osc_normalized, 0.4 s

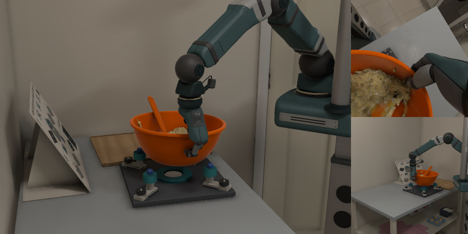R 268 520 155, 50 -35 -80, -67 43 -61, 0, tips 16 41 123, 21 55 127, 4 53 124. Base. Camera -313 1590 606, 48 -83 -28, -86 -50 0

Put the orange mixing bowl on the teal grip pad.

[0.098, 0.043, -0.157, -0.107, 0.039, -0.027, 1.00, 0.000, 0.000, 0.000, 0.000, 0.000, 0.000, 0.000, 0.000, 0.000, 0.000, 0.000, 0.000]
